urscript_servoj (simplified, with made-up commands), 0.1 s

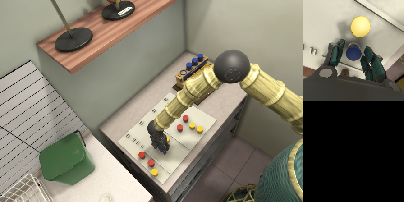R joints 133 -15 28 96 -18 -37 127, 692 142 50, 0 0 -100, -99 -12 0, 56. Torso joints 662. Base. Camera 274 438 1123, 51 -38 -77, -74 -65 -16
servoj([2.3166, -0.2621, 0.4846, 1.6790, -0.3142, -0.6490, 2.2217])
rq_move(126)
set_torso([0.662])
set_base([0.000, 0.000, 0.0000])

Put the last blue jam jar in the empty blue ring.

servoj([2.3178, -0.2617, 0.4845, 1.6791, -0.3138, -0.6506, 2.2211])
rq_move(179)
